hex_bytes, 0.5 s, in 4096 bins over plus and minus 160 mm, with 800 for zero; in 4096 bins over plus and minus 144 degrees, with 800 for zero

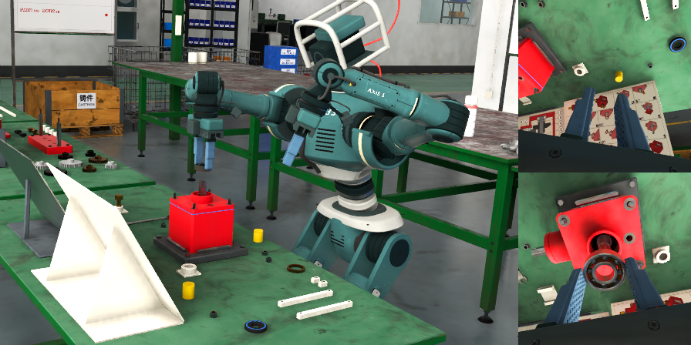R -123 411 1832, 0 100 -1, 56 0 -83, 46. L 85 334 1571, -35 94 2, -4 1 -100, 24. Base. Camera 654, 1 23 97, 100 -6 0

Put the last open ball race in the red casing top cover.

80B7FC9B08057FB800ACA800800800800800800C88800800800
